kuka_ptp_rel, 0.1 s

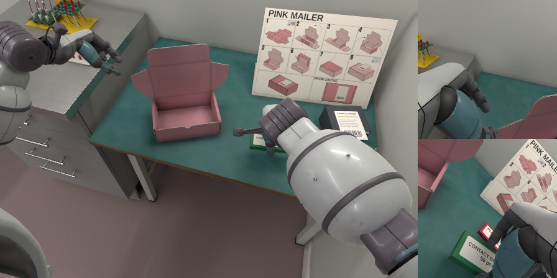R joints 29 73 -39 113 35 -52 42, 590 -455 89, 2 -14 -99, 100 6 1, 32, tips 21 20 153, 22 91 155, 9 54 80. L joints 29 15 -21 121 14 -80 66, 661 33 227, 23 -58 -78, -93 -37 0, 17, tips 22 -32 153, 23 -84 155, 9 -54 93. Torso joints 550. Base. Camera 103 -372 740, 56 12 -82, 21 -98 0

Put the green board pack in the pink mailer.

R: PTP_REL {A1 1.29, A2 0.31, A3 -0.41, A4 0.19, A5 3.41, A6 1.21, A7 -5.16}
R: GRIP(17.2)
R: SET_middle({middle_x 0.0, middle_y 1.0, middle_z -0.7})
L: GRIP(16.4)
